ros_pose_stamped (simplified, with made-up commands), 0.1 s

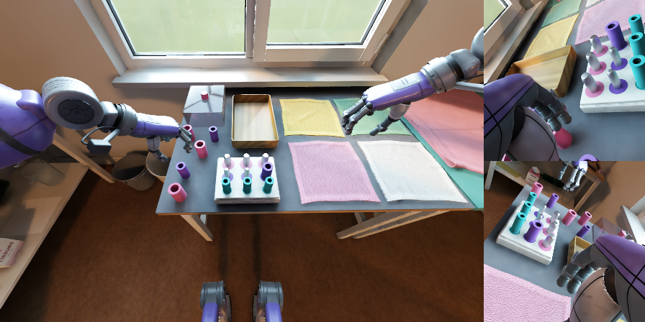R 486 -311 199, 0 0 -100, 20 98 0, 46, tips 15 17 125, 23 77 126, 6 77 125, -10 40 66. L 463 187 132, -1 0 -100, -58 81 0, 51, tips 15 -14 125, 24 -80 126, 7 -79 126, -10 -40 66. Base. Head 0 55. Camera 181 0 494, 57 0 -82, 0 -100 0
right_pose: {position: {x: 0.4858, y: -0.3109, z: 0.1988}, orientation: {x: 0.102, y: 0.995, z: 0.000, w: 0.001}}
right_gripper: {position: 0.0455}
right_thumb: {thumb_x: 0.0148, thumb_y: 0.0165, thumb_z: 0.1247}
right_index: {index_x: 0.0233, index_y: 0.0772, index_z: 0.1259}
right_middle: {middle_x: 0.0065, middle_y: 0.0770, middle_z: 0.1252}
right_ring: {ring_x: -0.0098, ring_y: 0.0402, ring_z: 0.0656}
left_pose: {position: {x: 0.4629, y: 0.1874, z: 0.1322}, orientation: {x: 0.306, y: -0.952, z: -0.001, w: 0.003}}
left_gripper: {position: 0.0505}
left_thumb: {thumb_x: 0.0146, thumb_y: -0.0141, thumb_z: 0.1245}
left_index: {index_x: 0.0240, index_y: -0.0800, index_z: 0.1257}
left_middle: {middle_x: 0.0067, middle_y: -0.0794, middle_z: 0.1256}
left_ring: {ring_x: -0.0098, ring_y: -0.0402, ring_z: 0.0655}
base: {forward: 0.0000, left: 0.0000, turn_left: 0.000}
head: {pan: -0.002, tilt: 0.961}

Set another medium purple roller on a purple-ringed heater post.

right_pose: {position: {x: 0.4860, y: -0.3110, z: 0.1987}, orientation: {x: 0.102, y: 0.995, z: 0.000, w: 0.001}}
right_gripper: {position: 0.0452}
right_thumb: {thumb_x: 0.0148, thumb_y: 0.0164, thumb_z: 0.1247}
right_middle: {middle_x: 0.0064, middle_y: 0.0763, middle_z: 0.1251}
right_ring: {ring_x: -0.0099, ring_y: 0.0406, ring_z: 0.0651}
left_pose: {position: {x: 0.4667, y: 0.1967, z: 0.1080}, orientation: {x: 0.304, y: -0.953, z: -0.002, w: 0.003}}
left_gripper: {position: 0.0506}
left_thumb: {thumb_x: 0.0147, thumb_y: -0.0139, thumb_z: 0.1245}
left_index: {index_x: 0.0240, index_y: -0.0802, index_z: 0.1257}
left_middle: {middle_x: 0.0066, middle_y: -0.0789, middle_z: 0.1256}
left_ring: {ring_x: -0.0098, ring_y: -0.0402, ring_z: 0.0656}
base: {forward: -0.0001, left: 0.0002, turn_left: 0.000}
head: {pan: -0.005, tilt: 0.960}
